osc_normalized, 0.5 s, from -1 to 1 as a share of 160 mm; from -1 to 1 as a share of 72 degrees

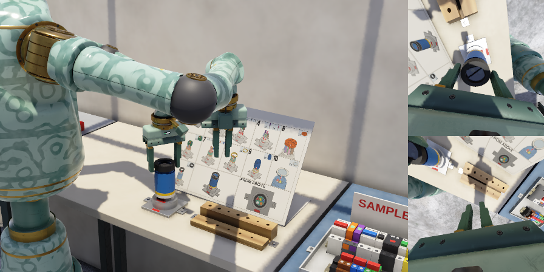R 417 -299 236, 0 0 -100, 90 -43 -1, 17. L 357 -102 134, 0 0 -100, -99 11 0, 68. Base. Camera -263 -1272 748, 50 78 -37, 84 -53 2

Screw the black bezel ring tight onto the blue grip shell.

[0.000, 0.000, 0.000, 0.000, 0.000, 0.000, 0.70, 0.000, 0.000, 0.000, 0.002, 0.002, 0.000, -0.20, 0.000, 0.000, 0.000]
